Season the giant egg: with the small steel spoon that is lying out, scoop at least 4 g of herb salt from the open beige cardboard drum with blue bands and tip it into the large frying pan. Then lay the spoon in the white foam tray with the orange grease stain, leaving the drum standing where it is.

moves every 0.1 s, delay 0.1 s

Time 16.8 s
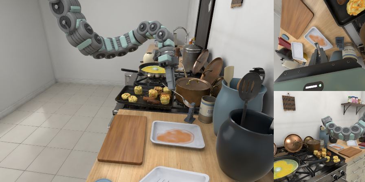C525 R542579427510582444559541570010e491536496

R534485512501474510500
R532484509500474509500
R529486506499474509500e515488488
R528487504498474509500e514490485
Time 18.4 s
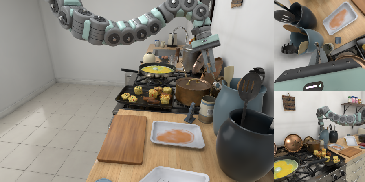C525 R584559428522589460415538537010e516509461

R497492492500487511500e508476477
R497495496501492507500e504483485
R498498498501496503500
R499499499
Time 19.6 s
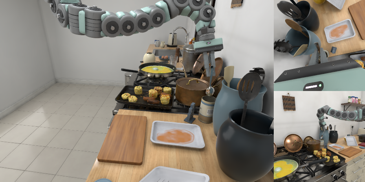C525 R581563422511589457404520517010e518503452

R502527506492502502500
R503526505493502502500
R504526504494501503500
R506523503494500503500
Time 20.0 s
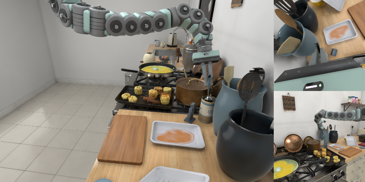C525 R581576424506584446403519518010e522508458

R505523503495500503500
R505522504496501503500
R503518503497501502500
R502513503498500500500
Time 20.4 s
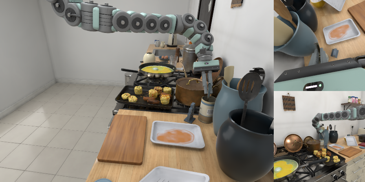C525 R583586425501580440403515518010e530511466

R501512500
R501510500501500500500
R501506501504500500500
R501503503506500499500
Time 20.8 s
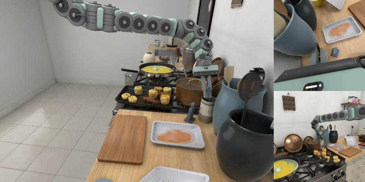C525 R584591426501579439403515518010e531514470

R501502503508499499500
R501502504509499500500
R501500503508500499500e495500485
R501500503508500498500
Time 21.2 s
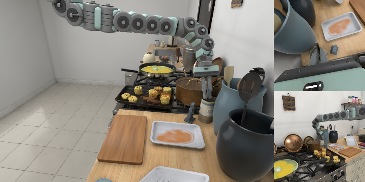C525 R584592427502585448403514518010e530512464

R498501502508499497500
R498499501508500496500
R497497500508500495500
R497496499508500494500
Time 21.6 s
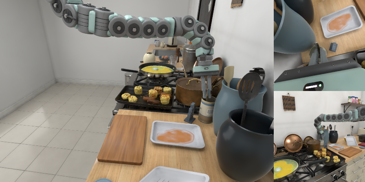C525 R584592428506590458403516520010e525515456

R494495497510501493500
R494492494513503493500
R493491491515504492500
R493489490515505491500
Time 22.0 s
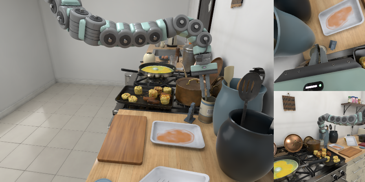C525 R582589427514595471405522524010e516520450

R490492490516506493500
R491494491516507495500
R493495491516509496500
R493496492516510497500
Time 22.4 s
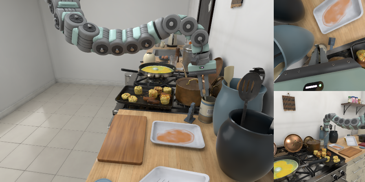C525 R578585422524597492411525538010e509524442

R491497490516510498500
R491496491516510498500e488500467
R492496491516509498500e486499464
R492496491517508497500e484503464
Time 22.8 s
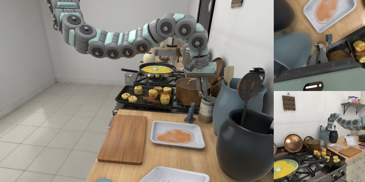C525 R575584418528595511419517556010e505525430

R493498491517506495500e479505463
R493500490517504493500e476509463
R493501492518502492500
R494501493518502491500e475516465
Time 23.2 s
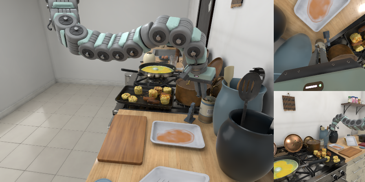C525 R572583414536588531426507566010e497527415

R496499493516501490500e475514468
R496499495515501489500e475516474
R497499497512500490500
R498499498508500492500
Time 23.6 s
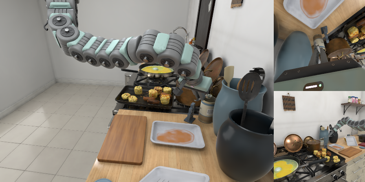C525 R570583412548572550427500569010e486534401

R500499499504500496500
R500500501
hold
hold
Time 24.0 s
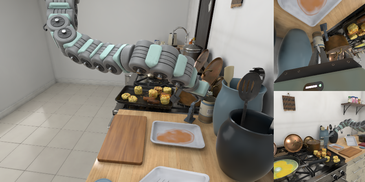C525 R569582411553564555427500569010e483537398

hold
R502500503502501498500
R505499508505501496500
R509498517508501492500
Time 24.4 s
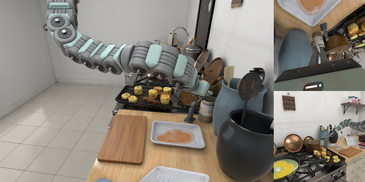C525 R569582412553563556428500569010e483538399

R513497524510502490500
R511494537509501492500
R508489544505499494500
R504488549502496497500
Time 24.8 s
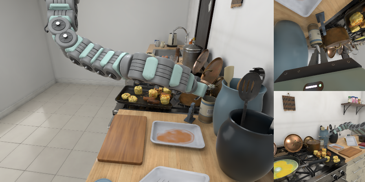C525 R574581422561550562429500570010e482545405

R501490549501495499500
R498492548501493500500
R497494548500492500500
R497494546500491500500
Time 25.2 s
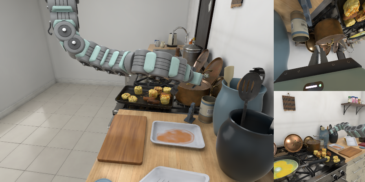C525 R574576443558546567424500565010e487548424

R497492547500491500500
R496492547500491500500
R496492547500491500500
R494493546500491500500
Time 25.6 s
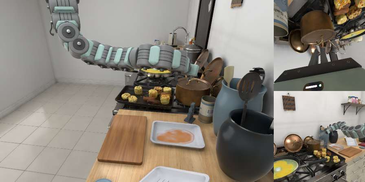C525 R573573463549547574417501555010e490546437

R492494545500490500500
R490495545501490500500
R488497543501490500500
R485501542500490500500
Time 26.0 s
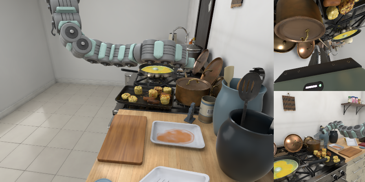C525 R569571483538547580409500543010e493545447

R483504542500490500500
R481507542500490500500
R480509541500490500500
R480510541500490501500
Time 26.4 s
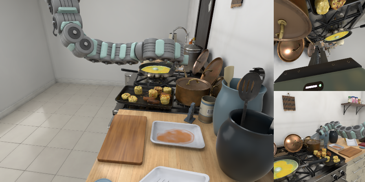C525 R562572501526547585404501529010e493545458

R482510542500490501500
R483512543501490500500
R484513544501490500500
R486514544500491500500
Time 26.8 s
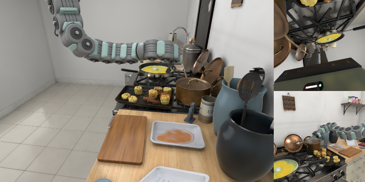C525 R554577520512547588401500514010e492547467

R490514545500492500500
R492516547500493500500
R493516547499494499500
R493514546498495499500e506506519
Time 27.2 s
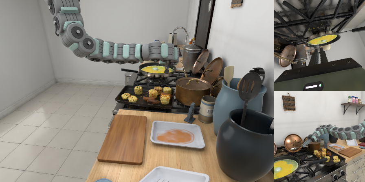C525 R549584540500547588400499500010e494549473

R494511544496496501500e509501519
R493504536491499507500e508492524
R494495526486504512500e508481528
R494489521483507516500
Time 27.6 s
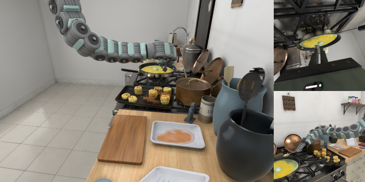C525 R545589558492553584400495494010e498548481

R495489515483508517500e516468516
R494489511485510517500e512476517
R493490510487513518500e509481515
R492492509488515518500
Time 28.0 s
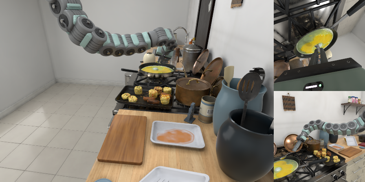C525 R543584565487569571405471511010e503537490

R492493506489515518500
R491493507491516518500
R493493507492517517500e508484502
R493494507493517518500
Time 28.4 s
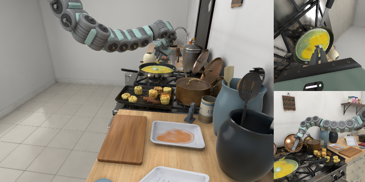C525 R539581569483576562421451538010e505530494

R493496505495518518500
R494496507497518518500
R494498505498518518500
R496497505498519517500
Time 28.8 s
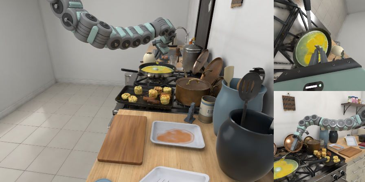C525 R536579572478576561449438560010e508527495

R495498506498519518500
R497499505500518518500
R499500503502517519500
R499501502504517519500
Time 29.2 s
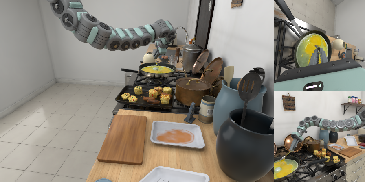C525 R535578574476572566485431570010e507530495

R502501502505517518500
R501502502505516516500
R502501501504513514500
R501501501503509510500
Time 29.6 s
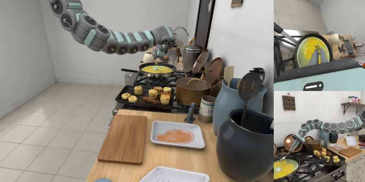C525 R535579575476561576522427565010e505537491

R501501500502506506500
hold
hold
R502499500
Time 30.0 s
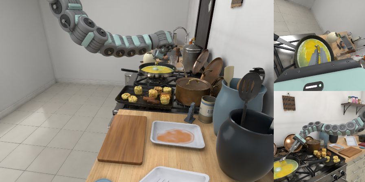C525 R534579575477556580536429560010e503540490

hold
hold
hold
hold
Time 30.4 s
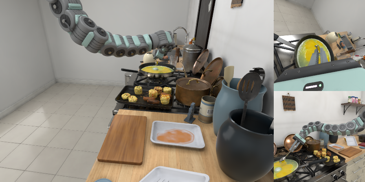C525 R535579575477556580536429560010e504540490

hold
hold
hold
hold
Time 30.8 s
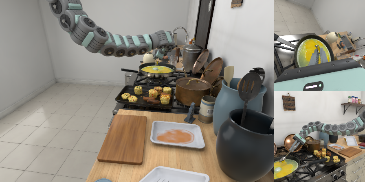C525 R535579575477556580536429560010e504540490

hold
hold
hold
hold
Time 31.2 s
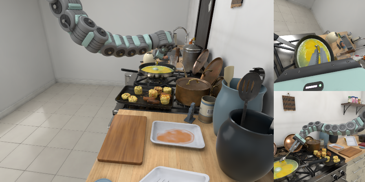C525 R535579575477556580536429560010e504540490

R502498494499499498500
R505495487499497496500
R511491476498493493500e516482481
R514489463497489490500e523472470
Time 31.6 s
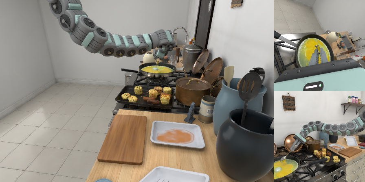C525 R536578573477557579532428562010e504540489

R516488452495486488500e522470468
R514488447495485487500e523466464
R515486442494484486500e519466465
R515486436493483485500e515471469
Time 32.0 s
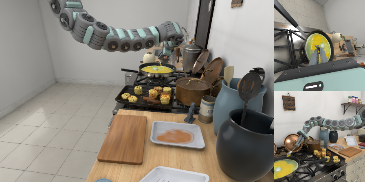C525 R542573554474566571507428569010e513527476

R512486440494482485500e512468468
R513486442493483485500e510464469
R513487442493483486500e506469473
R515485441493483485500e504473475
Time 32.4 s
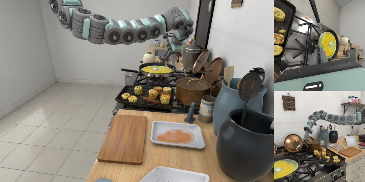C525 R549567528476578557474438574010e518514462

R518483436492483484500e502473474
R520482435492483483500e500471472
R520483436491484484500e498469472
R522483436490485485500
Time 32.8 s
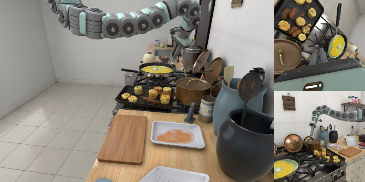C525 R556560501483589543443456569010e518502451

R523483437490485485500
R525485437489485484500
R526488437487484485500
R527492437485483486500
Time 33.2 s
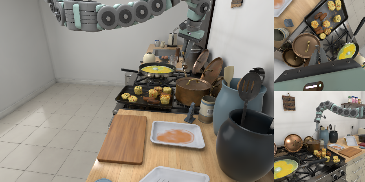C525 R566553473497596527421482558010e516491440

R528496436483483487500
R526503436481483489500
R523506439480484490500
R515509447481487494500
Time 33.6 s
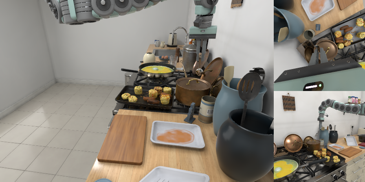C525 R578552446511599504407509537010e516481434

R508510457484491497500
R504507471489494498500
R501506483493497499500
R500503494497499500500
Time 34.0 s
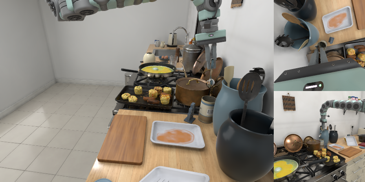C525 R582555427518597483404521519010e515477433

hold
hold
Re500528499
hold
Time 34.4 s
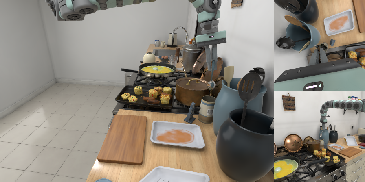C525 R582556425518597481404521517010e515477434

hold
hold
hold
R498505496499500500500
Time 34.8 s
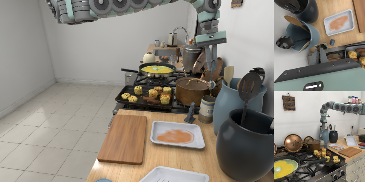C525 R582556425518597481404521517010e515484433

R497510492498501500500
R497518492496501500500
R499523496493501501500
R500526501491502502500
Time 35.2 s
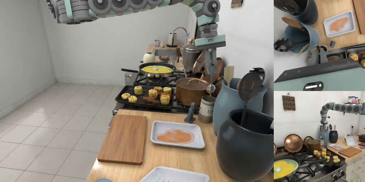C525 R581560423517596478404521518010e514486433

R502527505490502502500
R503526506491502502500
R503526506491502503500
R504525505492502503500e516525524
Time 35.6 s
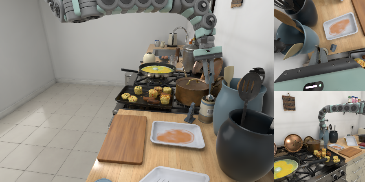C525 R582572424513593465404520518010e520488444

R505524505493501503500e514528521
R505523503493501503500
R505522503494501503500
R503519502495500502500
